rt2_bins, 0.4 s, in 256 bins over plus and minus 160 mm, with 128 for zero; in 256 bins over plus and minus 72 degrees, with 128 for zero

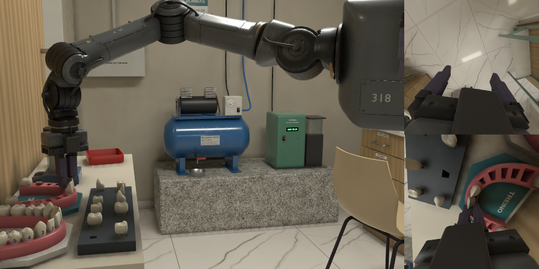R 259 -746 50, 0 0 -100, 91 -41 0, 13. L 321 12 320, 0 0 -100, 0 -100 0, 94. Base. Camera 1015 -56 333, -90 -40 -17, -41 91 0

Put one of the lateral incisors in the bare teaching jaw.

0 128 128 128 128 128 128 194 128 128 128 128 128 128 0 128 128 128
